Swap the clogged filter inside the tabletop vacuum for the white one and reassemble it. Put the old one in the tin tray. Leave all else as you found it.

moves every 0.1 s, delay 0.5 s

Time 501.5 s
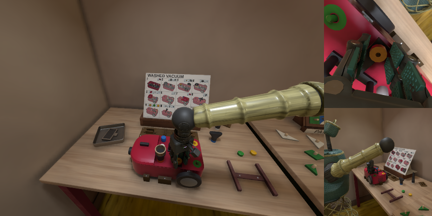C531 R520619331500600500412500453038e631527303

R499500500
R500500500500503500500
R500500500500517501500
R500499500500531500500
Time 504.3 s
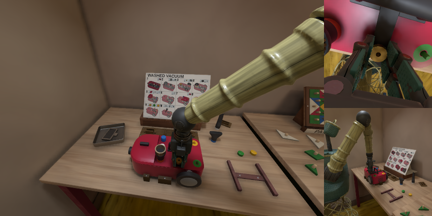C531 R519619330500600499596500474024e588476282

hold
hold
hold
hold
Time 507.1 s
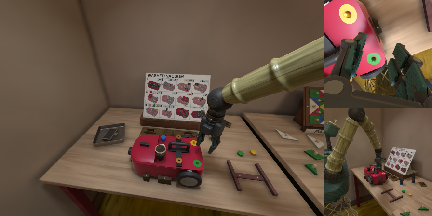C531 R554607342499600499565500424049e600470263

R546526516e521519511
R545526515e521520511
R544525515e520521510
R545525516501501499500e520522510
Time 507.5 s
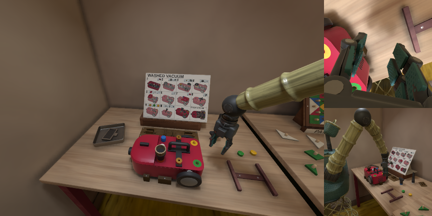C531 R576619349499600499565500424049e614480269

R545525516e520523510
R545526516500501499500e520524510
R543525514e518524509
R534519512e514519507
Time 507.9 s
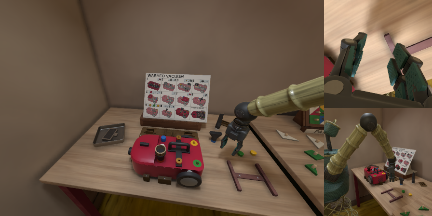C531 R596630356499600499564500423049e624489273

R524513509e510514505
R512507504
R503502501
hold
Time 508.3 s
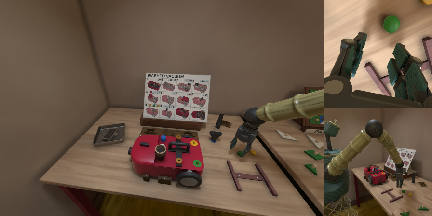C531 R614640362500600499563500422049e632498276

hold
hold
hold
R499500501
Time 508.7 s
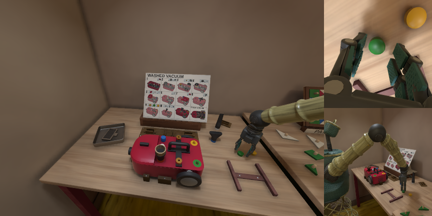C531 R623645364500600499563500422049e637505278

hold
hold
hold
R499506500501501500500
R499513500
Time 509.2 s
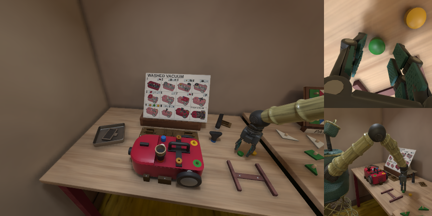C531 R623645365500600500563500422049e636504278

R499517501500501500500
R500515501500501500500
R500508500
hold
hold
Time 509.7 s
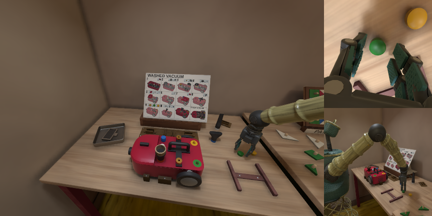C531 R622646365500600500562500422049e636505279

R499500500500500500473
hold
R500500500
hold
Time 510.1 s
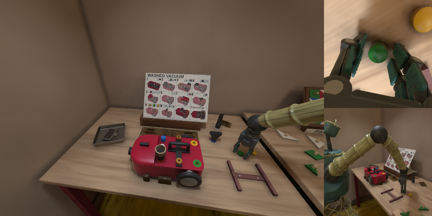C531 R622652365500600500561500421049e636507282

hold
hold
R494491498500499500500
R487482495500497500490e498489490
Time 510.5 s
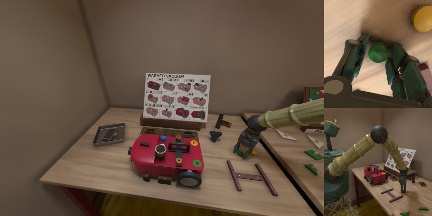C531 R622652365500600500561500421031e636507282

R474477490500493500500e494484488
R463476486500490500500e489480489
R457476484500488500500e486478490
R456476484499488500500e487480490
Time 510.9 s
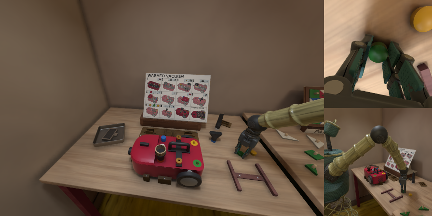C531 R622652365500600500561500421029e636507282

R456476484499488500500e488482489
R457476483499488500500e488483489
R457476483499488501500e488483489
R456476484500488501500e489484490
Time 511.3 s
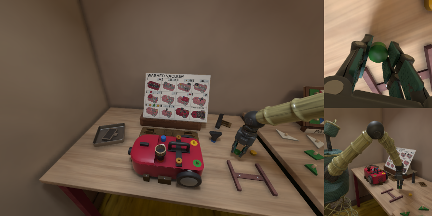C531 R607641359500600501572501431029e631498277

R456476484500488500500e489486490
R457476484499488500500
R457476484499488501500
R456476484500488501500
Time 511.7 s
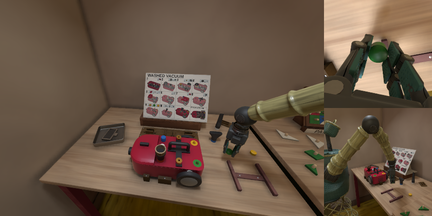C531 R591631353501600501582500443029e626491273

R456476483500488501500e489489493
R456476483499488500500e491491494
R457477484499488501500
R459481485499489501500
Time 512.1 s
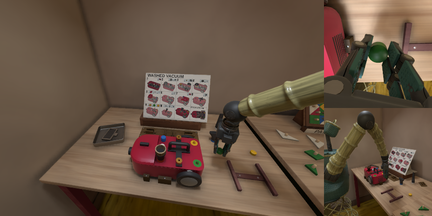C531 R569619345500600501592500461029e618482268

R470495489499492501500
R483509494500496501500
R494511499
R499504500500500500500
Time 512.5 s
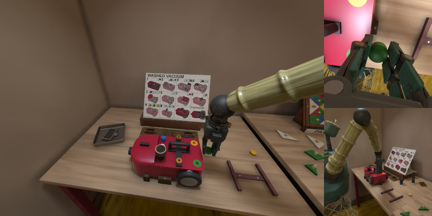C531 R550609337500600501598500479029e612477265

R500500500
hold
R500501500
R500506495e503502503
